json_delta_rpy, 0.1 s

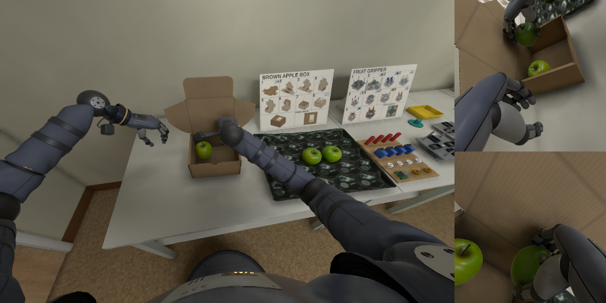R 614 -47 139, 31 0 -95, 95 -1 31, 66, tips 16 7 125, 21 85 125, 4 89 125, -13 87 122, -27 85 110. L 573 220 170, 0 0 -100, -34 94 0, 30, tips 15 -24 125, 21 -69 125, 4 -70 125, -13 -71 122, -28 -72 109. Camera 127 -9 608, 64 -7 -77, -12 -99 0

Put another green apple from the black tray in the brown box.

{"right": {"position": {"x": 0.7, "y": -0.1, "z": -16.7}, "grip": 0.53}, "left": {"grip": 0.31}}
